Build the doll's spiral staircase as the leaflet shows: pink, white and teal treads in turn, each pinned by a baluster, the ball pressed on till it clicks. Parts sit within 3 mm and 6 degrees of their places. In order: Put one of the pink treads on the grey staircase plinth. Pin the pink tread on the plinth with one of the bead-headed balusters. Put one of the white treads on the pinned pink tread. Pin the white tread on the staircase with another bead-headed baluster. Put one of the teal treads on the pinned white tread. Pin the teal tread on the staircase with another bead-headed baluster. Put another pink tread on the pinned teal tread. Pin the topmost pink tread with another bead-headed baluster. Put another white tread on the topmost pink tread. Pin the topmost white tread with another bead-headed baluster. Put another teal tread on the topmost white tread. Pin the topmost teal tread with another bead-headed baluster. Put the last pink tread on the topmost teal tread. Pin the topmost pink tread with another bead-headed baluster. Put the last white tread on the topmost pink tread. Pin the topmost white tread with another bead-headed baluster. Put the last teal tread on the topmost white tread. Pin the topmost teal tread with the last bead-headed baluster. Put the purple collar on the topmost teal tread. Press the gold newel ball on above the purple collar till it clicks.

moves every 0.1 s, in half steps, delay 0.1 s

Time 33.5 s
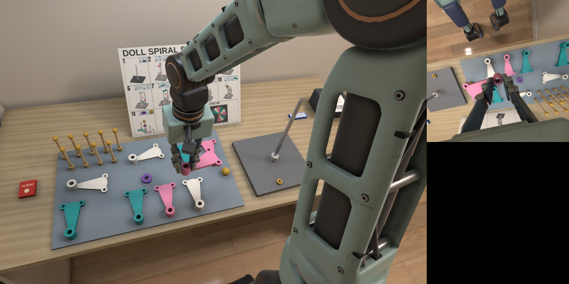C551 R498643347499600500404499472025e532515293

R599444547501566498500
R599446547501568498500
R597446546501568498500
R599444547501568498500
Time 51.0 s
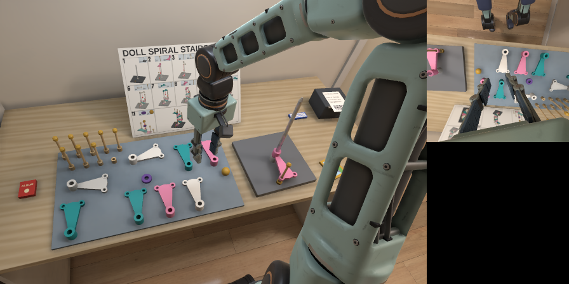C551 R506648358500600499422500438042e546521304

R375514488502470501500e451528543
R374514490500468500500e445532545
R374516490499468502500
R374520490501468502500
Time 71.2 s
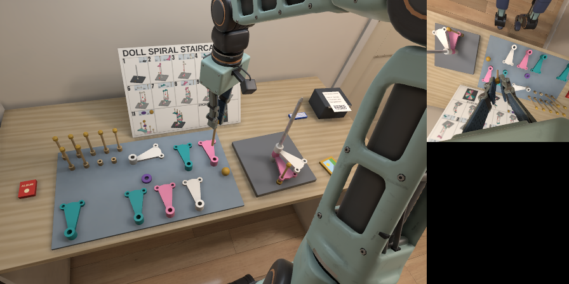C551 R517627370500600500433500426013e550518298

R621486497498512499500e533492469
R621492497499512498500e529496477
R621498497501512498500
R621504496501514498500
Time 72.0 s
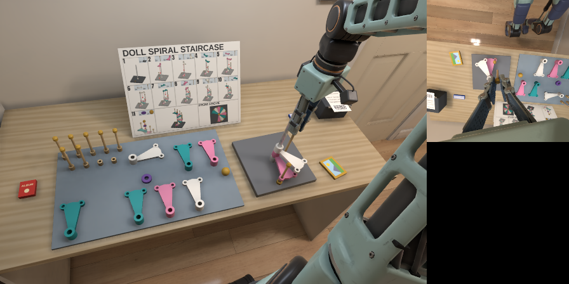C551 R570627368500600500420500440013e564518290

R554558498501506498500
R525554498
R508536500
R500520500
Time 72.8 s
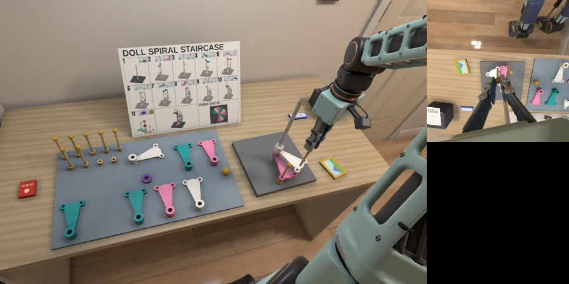C551 R584642367500600500417500444013e573524295

hold
hold
hold
R498510499
R498520501
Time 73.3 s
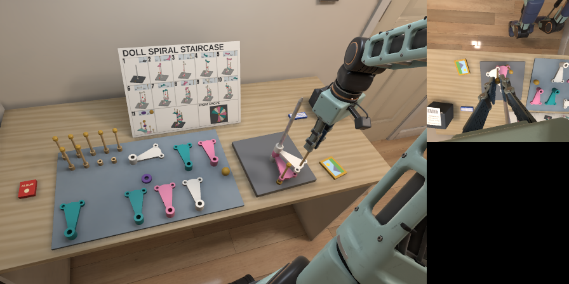C551 R584642367500600500417500444013e573524295

R499522502
R500522500
R500520500
R500520500
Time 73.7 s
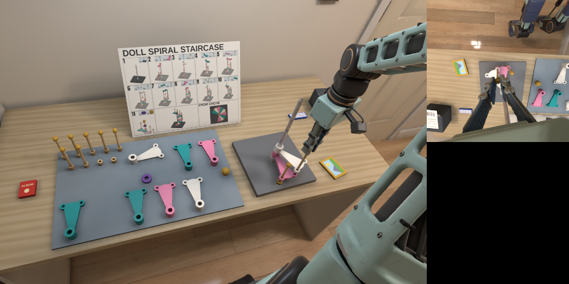C551 R583646367500600500417500444013e574526297

R500522500
R500524500
R500522500
R500522500
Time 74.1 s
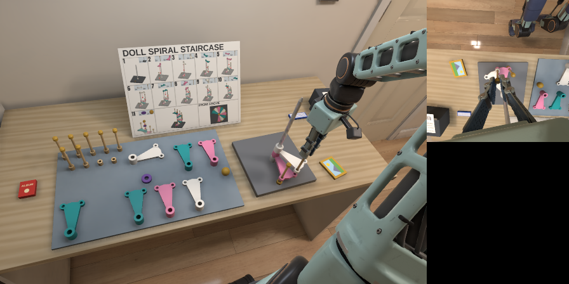C551 R584652367500600500417500444013e576528299

R500518500
R499512498
R499504498
hold
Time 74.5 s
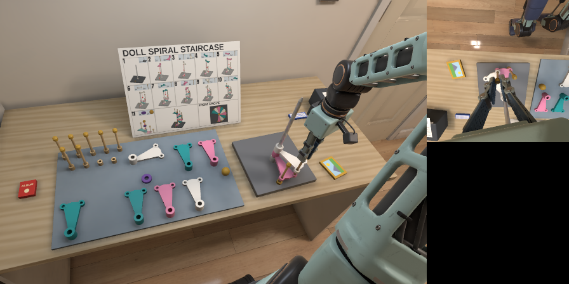C551 R584655367500600500417500444013e576529301

hold
hold
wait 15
R499500502500500500515
hold
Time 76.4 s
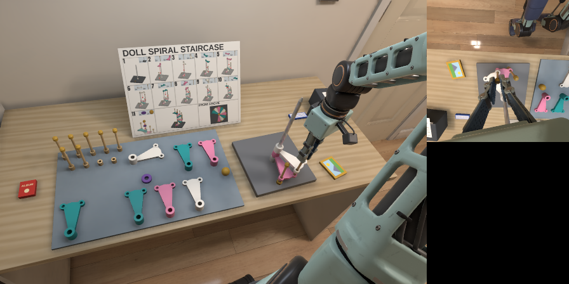C551 R583656367500600500417500444013e576529301

hold
hold
hold
hold
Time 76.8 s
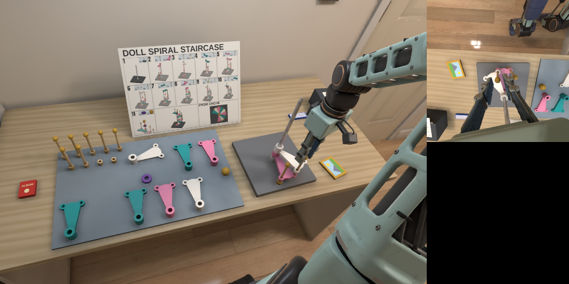C551 R583656367500600500417500444028e576529301

R501492498
R501480498
R496458499500498500500
R488432497500494500500
R464428488500482500514
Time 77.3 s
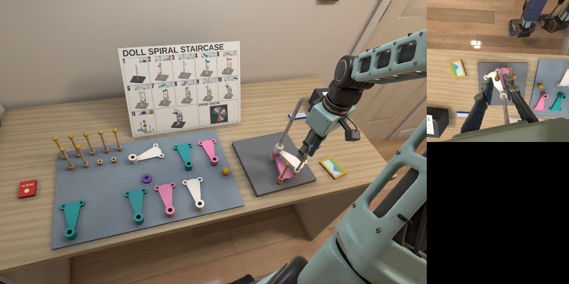C551 R583651367500600500418500443028e575527299

R430450475500466500500
R403480466500452500500e466474471
R390510463500446500500
R385528459498442501500
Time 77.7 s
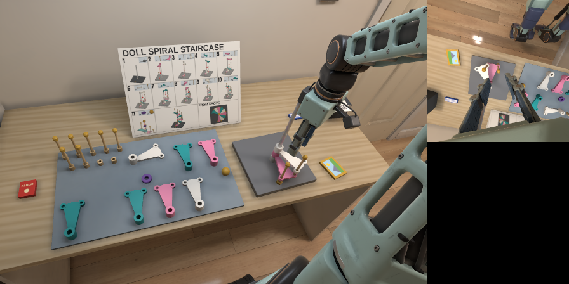C551 R569640363501600501433501425042e567519291

R382534461498442501500
R385536459499442502500
R385536457499442502500
R385534459499444502500e482508528
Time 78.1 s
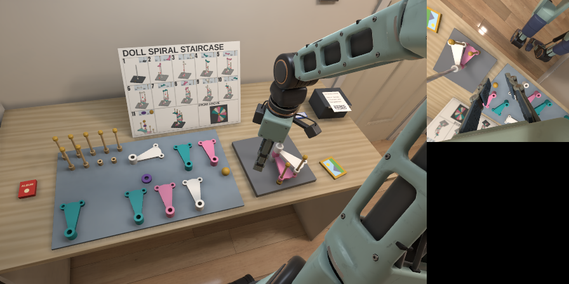C551 R543647354501600500472500404042e561518292

R385534459499444502500e482512537
R385536459499442502500
R383536459499442502500
R386534460499444502500
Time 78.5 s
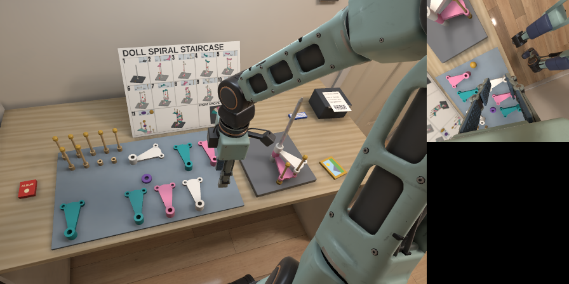C551 R521654346501600500511500401042e555520300

R386534460499444502500
R385536457499442502500
R386536460499442502500e439540559
R390536461499444502500e436544556
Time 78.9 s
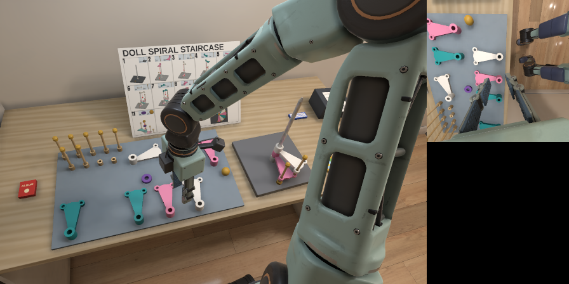C551 R492663336501600500557499418042e542526313

R398536463499450502500e432546546
R417536470501458502500e438542538
R442534478501470502500e451534529
R468528488499484502500e469524517
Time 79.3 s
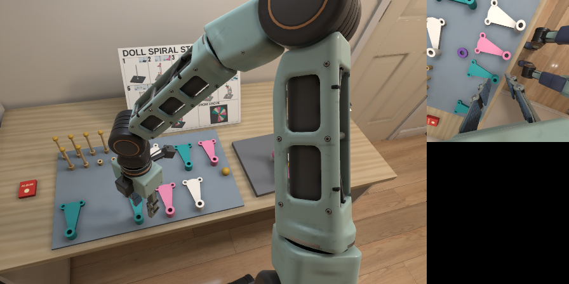C551 R469671329501600500584499446042e527537324

R487522495
R498512499
hold
hold
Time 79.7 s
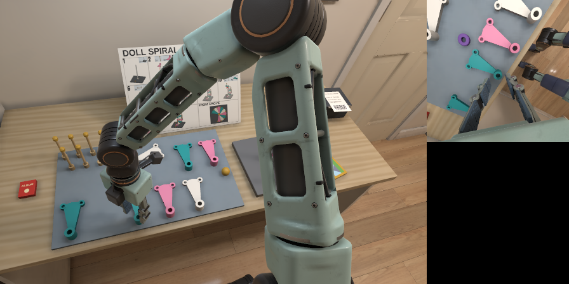C551 R465676327501600500588499452042e522541326

hold
hold
hold
R501510502
R501520502
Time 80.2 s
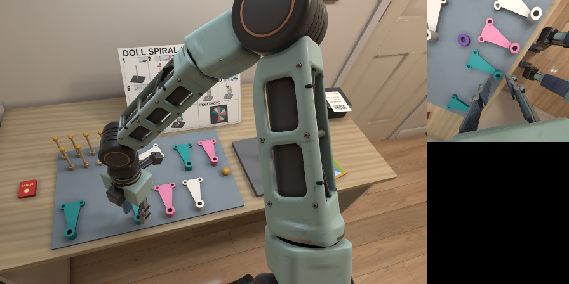C551 R465676327500600500588500452042e522540326

R502530501
R502532501
R500524500
R500514500
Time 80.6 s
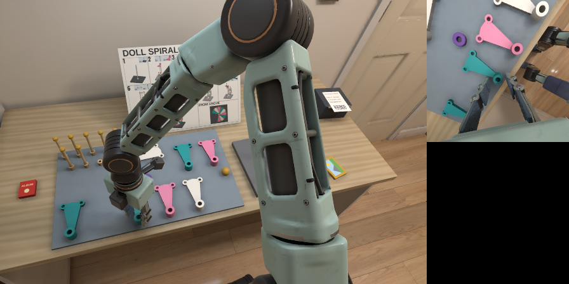C551 R465683328500600500588500452042e520544328

hold
R500502500
hold
R500500500500500500479
hold
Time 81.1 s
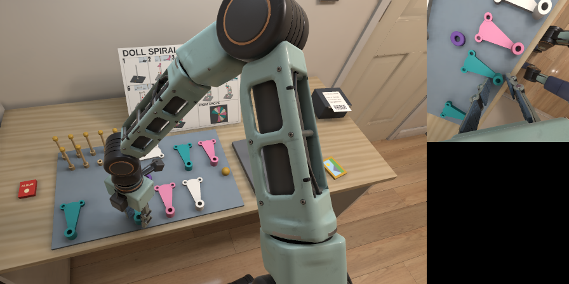C551 R465684328500600500588500452042e518545329

hold
hold
hold
hold
R500500500500500500495
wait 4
R502486501
